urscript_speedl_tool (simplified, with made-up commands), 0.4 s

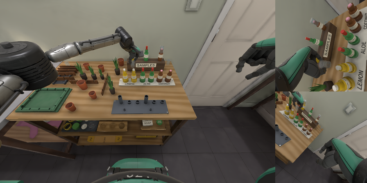R 370 192 259, 0 100 0, -18 0 98, 10, tips 15 29 125, 15 65 125, 6 43 74, -10 40 66, -21 39 59. L -33 331 563, -26 94 23, -65 0 -76, 14, tips 15 -26 124, 15 -66 125, 7 -44 68, -9 -40 60, -21 -40 54. Base. Head 0 42. Camera 464, 0 75 66, 100 0 0

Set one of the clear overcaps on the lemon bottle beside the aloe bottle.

right: speedl(in_tool([0.000, 0.000, 0.000, 0.00, 0.00, 0.00]), a=5)
right: rq_move(228)
right: set_thumb([0.000, 0.000, 0.000])
right: set_index([0.000, 0.000, 0.000])
right: set_middle([0.000, 0.000, 0.000])
right: set_ring([0.000, 0.000, 0.000])
right: set_little([0.000, 0.000, 0.000])
left: speedl(in_tool([0.060, 0.079, -0.088, -0.14, 0.00, -0.35]), a=5)
left: rq_move(255)
left: set_thumb([0.000, 0.000, 0.000])
left: set_index([0.000, 0.000, 0.000])
left: set_middle([0.000, 0.000, -0.005])
left: set_ring([-0.002, -0.002, -0.001])
left: set_little([0.000, 0.000, 0.000])
set_base([0.000, 0.000, 0.000])
set_head([0.00, 0.00])
